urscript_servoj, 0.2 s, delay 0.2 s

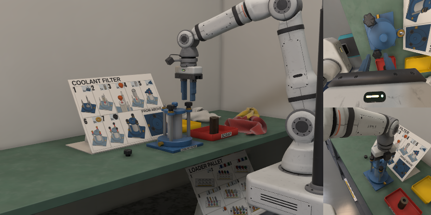R joints -18 6 106 1 68 114, 474 137 190, -1 1 -100, 99 -10 -1, 38. Torso joints 415. Camera -603 1277 401, 72 -67 -16, -68 -73 -1
servoj([-0.3132, 0.1068, 1.8520, 0.0109, 1.1861, 1.9825])
rq_move(167)
set_torso([0.415])

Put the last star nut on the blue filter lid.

servoj([-0.4091, 0.1564, 1.7387, 0.0098, 1.2510, 1.7521])
